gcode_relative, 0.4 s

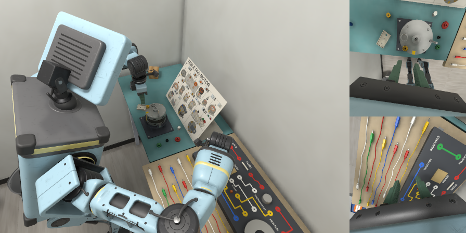R 497 -356 1012, -1 -1 -100, 86 52 -1, 42. L 411 131 1060, 0 0 -100, -24 -97 0, 32. Base. Camera 158 -608 1794, 35 56 -75, 87 -50 3

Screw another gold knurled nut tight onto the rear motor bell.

T2 G91 G1 X32.7 Y92.6 Z-26.0 A-0.2 B0.1 C34.6 S31.8
